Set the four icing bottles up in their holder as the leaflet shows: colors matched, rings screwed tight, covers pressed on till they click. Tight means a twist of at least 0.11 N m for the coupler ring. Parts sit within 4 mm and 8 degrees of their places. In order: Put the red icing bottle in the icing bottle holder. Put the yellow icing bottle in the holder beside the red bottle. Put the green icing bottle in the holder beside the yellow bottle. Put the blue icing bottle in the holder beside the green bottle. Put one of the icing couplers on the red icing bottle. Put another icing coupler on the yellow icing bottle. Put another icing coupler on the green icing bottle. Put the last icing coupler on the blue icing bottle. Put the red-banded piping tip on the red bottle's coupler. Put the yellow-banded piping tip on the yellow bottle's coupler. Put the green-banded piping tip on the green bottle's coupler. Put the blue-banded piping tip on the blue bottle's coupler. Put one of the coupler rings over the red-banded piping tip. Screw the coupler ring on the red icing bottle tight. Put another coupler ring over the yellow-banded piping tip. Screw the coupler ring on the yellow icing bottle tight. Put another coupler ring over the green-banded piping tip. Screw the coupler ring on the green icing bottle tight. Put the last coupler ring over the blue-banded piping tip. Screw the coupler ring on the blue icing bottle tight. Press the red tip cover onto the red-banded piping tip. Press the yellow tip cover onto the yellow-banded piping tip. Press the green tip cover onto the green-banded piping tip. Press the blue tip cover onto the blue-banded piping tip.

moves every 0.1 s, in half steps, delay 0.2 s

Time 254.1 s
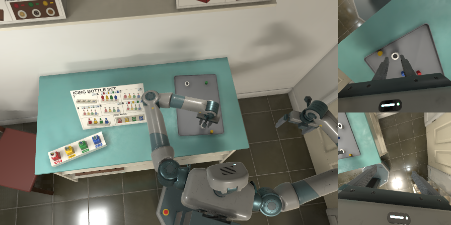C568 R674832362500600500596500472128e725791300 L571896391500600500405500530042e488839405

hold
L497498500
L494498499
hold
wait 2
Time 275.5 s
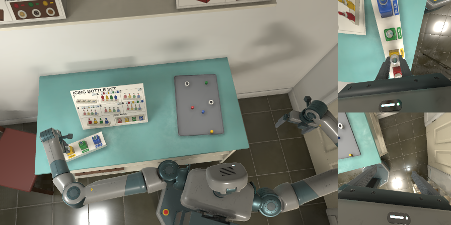C568 R674832362500600500596500472128e725792300 L363886350501600500529500404031e407811278

L500498497500640500500e500508500
L500498497500642500500
L502498496500642500500e500510497
L502498496500642500500
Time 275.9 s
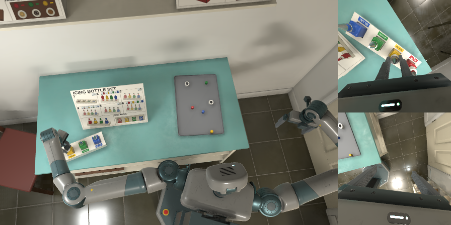C568 R674832362500600500596500472128e725792300 L363886350500600500444500417031e407812277

L500498497500640500500e498514501
L500498497500640500500
L500498497500640500500
L500498497500642500500e500506500
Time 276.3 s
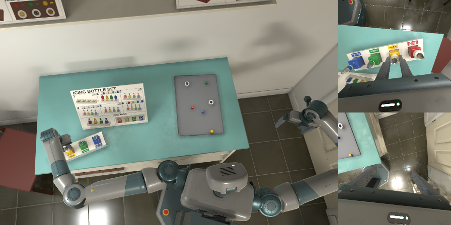C568 R674832362500600500596500472128e725791300 L363886350500600500403500476031e407813277

L500498497500642500500
L500498497500642500500e498508504
L500498497500642500500
L500498497500642500500e500504503
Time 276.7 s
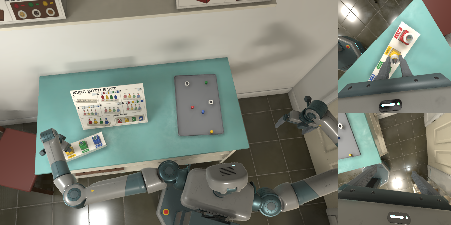C568 R674832362500600500596500472128e725792300 L363886350500600500423500564031e407815277

L500498497500642500500
L500498497498642501500e500510500
L500498497500642503500
L500498497500634503500
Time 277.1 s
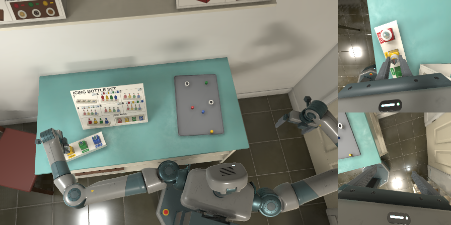C568 R674832362500600500596500472128e725792300 L363887350501600501485500599031e407815277

L500498497500596500500
Le500504503
hold
hold
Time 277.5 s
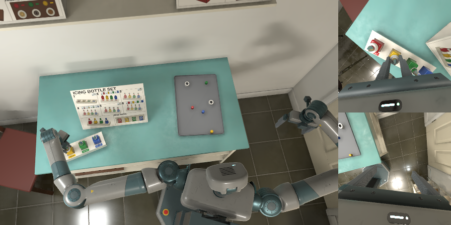C568 R674832362500600500596500472128e725791300 L363887350500600500551500586031e407815277

hold
hold
L502498496500512500500
L502498496500520500500
L502498496500520500500
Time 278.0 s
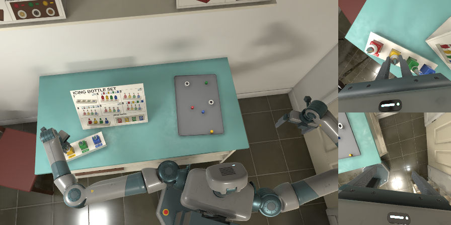C568 R674832362500600500596500472128e725791300 L363887350500600500554500584031e407816277

hold
hold
hold
L500498497500502500511
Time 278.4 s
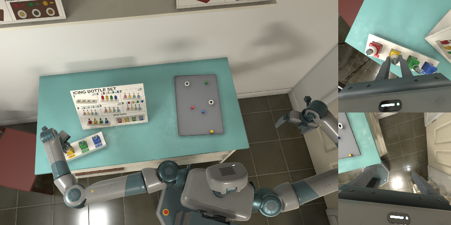C568 R674832362500600500596500472128e725791300 L363887350500600500561500580031e407816277

hold
L502494499
L502480499
L502462499
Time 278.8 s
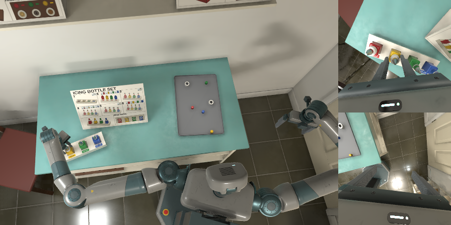C568 R674832362500600500596500472128e725791300 L363887350500600500561500579042e407816277

L502434499e500484503
L506414498e500480503
L528416501500498500500
L558432502500494500503
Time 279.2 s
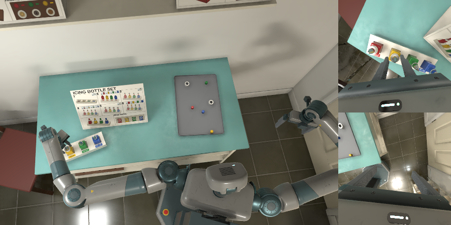C568 R674832362500600500596500472128e725791300 L363882350500600500561500579042e407814277

L600458508500486500500
L631478512500476500500e511492464
L653498519500468500500e508498474
L664510523499462498500e503504488
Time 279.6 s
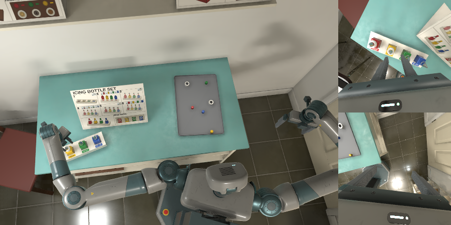C568 R674832362500600500596500472128e725791300 L371870351500600500559500581045e408811274

L665514527500460497500e500500503
L665518532500458497500e494502519
L665518537500458497500e489502536
L664518543500458497500e484498556
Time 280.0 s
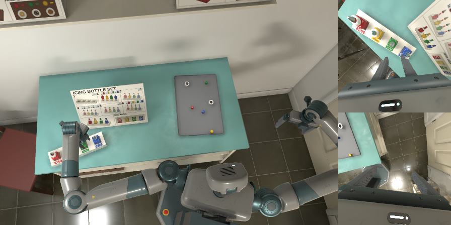C568 R674832362500600500596500472128e725791300 L397870355499600500541501591045e409810271

L662518547500458497500e481502579
L661520553500458497500
L658520559502458496500
L656520563502460496500
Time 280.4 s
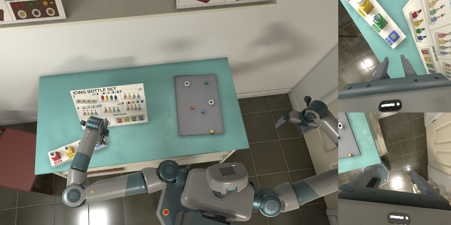C568 R674832362500600500596500472128e725791300 L424873362499600500518501598045e407810279

L654518567500460497500
L652518574500458497500
L648520579500458497500
L645520585500458497500
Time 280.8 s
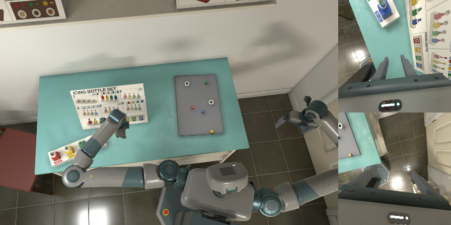C568 R674832362500600500596500472128e725791300 L450877372499600500494500600045e404811302

L643518589502458499500
L638518592502458499500
L634518597502458499500
L629518601502460499500e590538665
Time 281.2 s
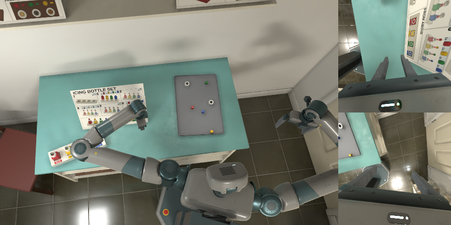C568 R674832362500600500596500472128e725791300 L475880387499600499469500595045e409817335

L626518606502460499500e597530652
L622516611503460500500
L617516615503458500500
L615518619503458500500
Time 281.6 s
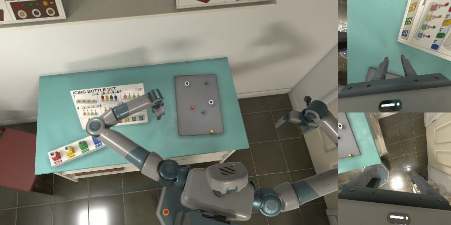C568 R674832362500600500596500472128e725791300 L497884404500600499447501585045e423824364

L609518623502458499500
L606518626502460499500
L599518631503460500500
L596516633504460499500
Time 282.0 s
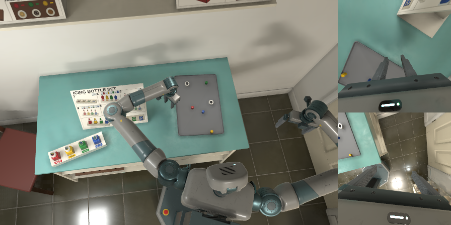C568 R674832362500600500596500472128e725791300 L520887427500600499426501567045e448829389

L590516635504462499500e633504568
L583516633504468499500
L571518619504476499500
L557520600506486501500
